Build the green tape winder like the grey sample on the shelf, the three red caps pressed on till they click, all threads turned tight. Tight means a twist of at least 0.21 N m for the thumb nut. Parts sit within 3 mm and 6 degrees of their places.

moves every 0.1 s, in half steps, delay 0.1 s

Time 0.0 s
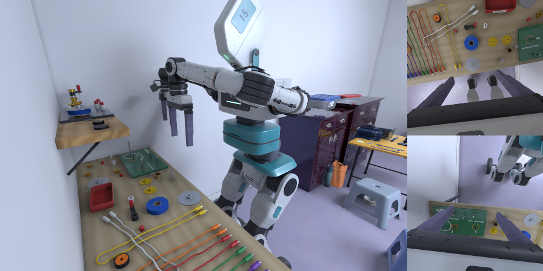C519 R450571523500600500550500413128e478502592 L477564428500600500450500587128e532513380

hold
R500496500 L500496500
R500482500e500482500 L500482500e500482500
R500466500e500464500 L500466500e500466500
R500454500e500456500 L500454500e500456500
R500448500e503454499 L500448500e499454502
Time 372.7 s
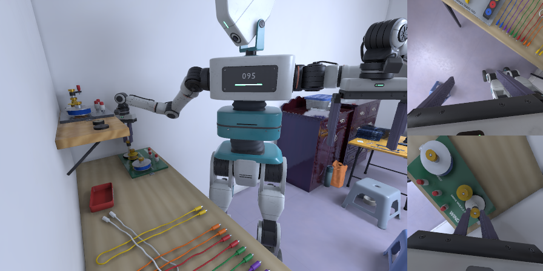C519 R382603535500600500402500519028e455555534 L602552370500600500404500529128e668505399

hold
hold
hold
hold
hold
R502500501500492500500
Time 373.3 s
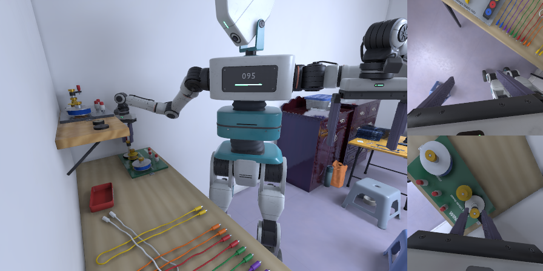C519 R382603535500600500402500519038e454555533 L602552370500600500404500529128e668505399

R500500500500460500500
R500500500500424500500
R500498500500408500500
R500500500500406500500
R500500500500406500500e504472522
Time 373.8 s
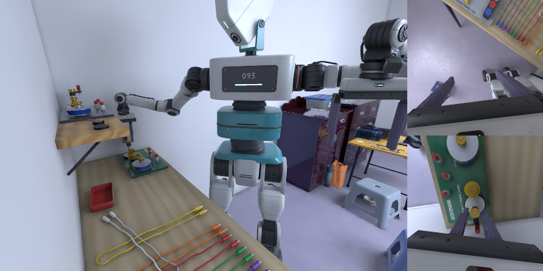C519 R382602535500600500407500463038e455551537 L602552370500600500404500529128e668505399

R500500500500406500500
R500500500500406500500
R500500500500408500500
R500500500500408500500e501488507
R500500500500406500500e501496503
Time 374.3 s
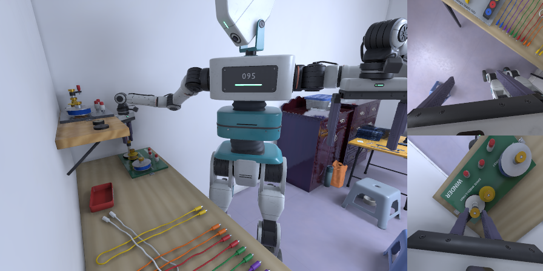C519 R382603535500600500479500402038e456544542 L602552370500600500404500529128e668505399

R502500501500406500500
R500500500500406500500e501502498
R500500500500406500500
R500500500500410500500e500506496
R500500500500434500500
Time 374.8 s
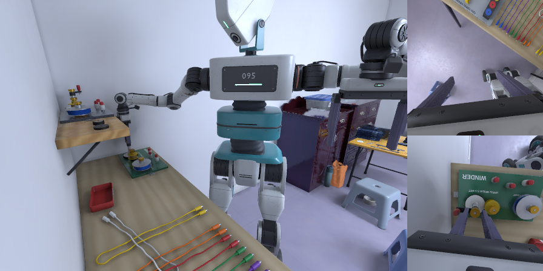C519 R382603535500600500556500417038e456543542 L602552370500600500404500529128e668505399

R500502500500460500500
R500500500500482500500
R500500500
R500500500500500500500
R500500500500500500481
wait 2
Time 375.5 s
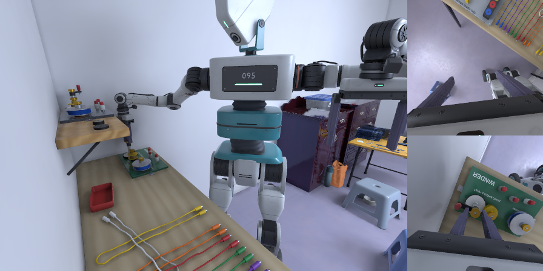C519 R382603535500600500576500435038e456544542 L602552370500600500404500529128e668505399

hold
hold
hold
R500500500500506500500
R500500500500540500500
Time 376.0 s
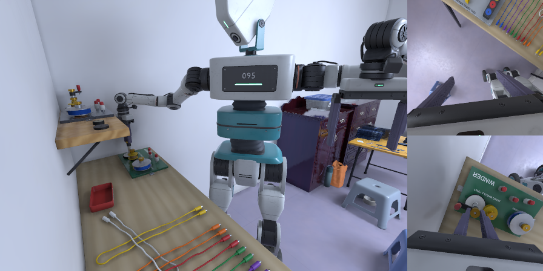C519 R382603535500600500575500433028e456544542 L602552370500600500404500529128e668505399

R500500500500576500500
R500500500500592500500
R500500500500594500500
R500500500500594500500
R500500500500594500500
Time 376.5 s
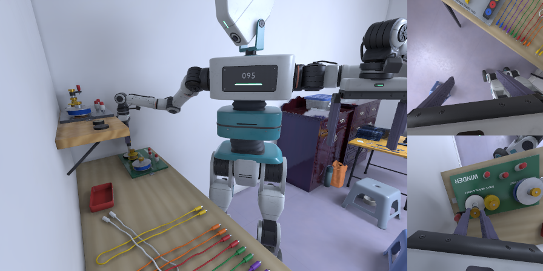C519 R382603535500600500502500400028e455550538 L602552370500600500404500529128e668505399

R500500500500594500500
R500500500500594500500
R501500498500594500500e495514488
R501500498500594500500e497504496
R501500498500594500500e498500499
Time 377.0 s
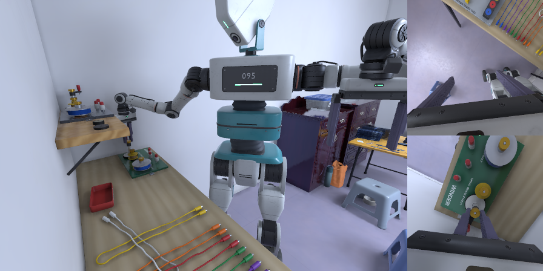C519 R382603535500600500430500429028e455554534 L602552370500600500404500529128e668505399

R498500499498594499500e499496502
R498500499498596499500e498500499
R498500499500590500500e501498503
R498500499502556501500
hold
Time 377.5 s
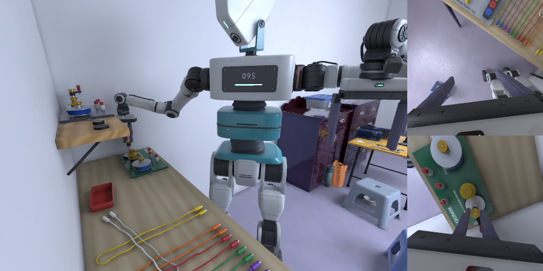C519 R382603535500600500400500506029e454554534 L602552370500600500404500529128e668505399

hold
hold
R498500499499502502512
hold
R498500499500500500500
hold
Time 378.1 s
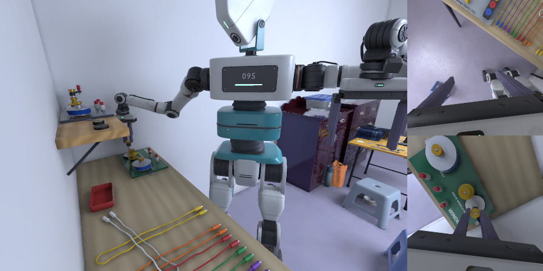C519 R382603535500600500400500508029e454554534 L602552370500600500404500529128e668505399

R500500500
hold
hold
hold
R502488501500496500500
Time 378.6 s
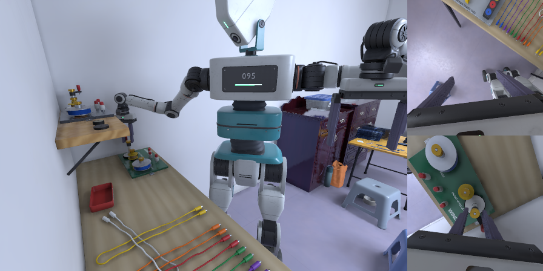C519 R382603535500600500400500507041e454554534 L602552370500600500404500529128e668505399

R504476500500488500500
R509476500500478500500
R512482502500470500500
R515488501500464500500
R516490499500462500500e515486519
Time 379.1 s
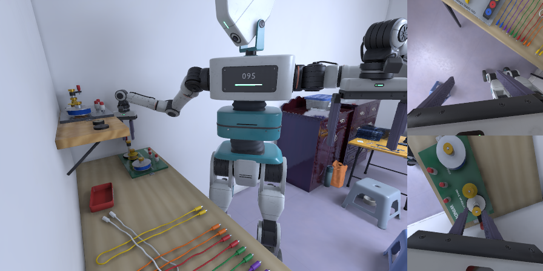C519 R384598535500600500401500489041e456552537 L602552370500600500404500529128e668505399

R518490500500462500500
R517488502498464499519
R515488501498464499500
R515488501500462500500
R515486501500462500500
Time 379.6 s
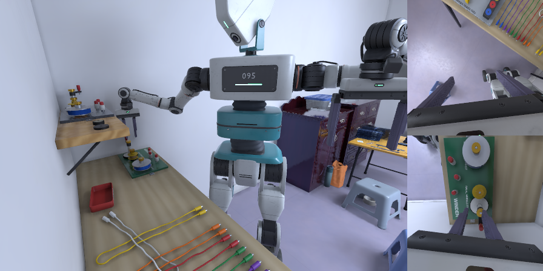C519 R388595535500600500411500454058e461549541 L602552370500600500404500529128e668505399

R516486499500464500500
R516486499500464500500
R518486500501464498500
R517486502501464498500
R515486501500464500500
